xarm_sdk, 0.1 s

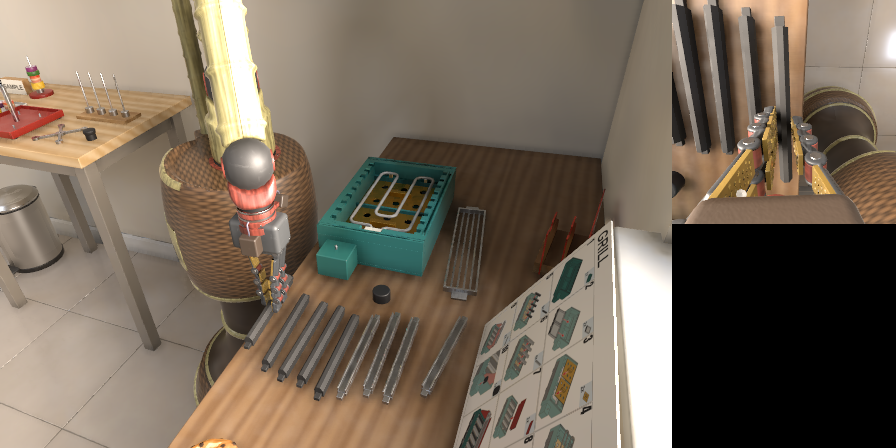R -31 -454 835, 0 -1 -100, -76 65 0, 15. Base. Camera -136 -1169 1458, 27 79 -55, 93 -36 -6
arm.set_servo_cartesian([-31.3, -454.3, 835.2, -179.7, -0.2, -130.2])
arm.set_gripper_position(99)
base.move(0.0, 0.0, 0.0)

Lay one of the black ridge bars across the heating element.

arm.set_servo_cartesian([-12.8, -441.7, 880.8, -179.8, -0.1, -122.7])
arm.set_gripper_position(55)
base.move(0.1, -0.1, 0.0)
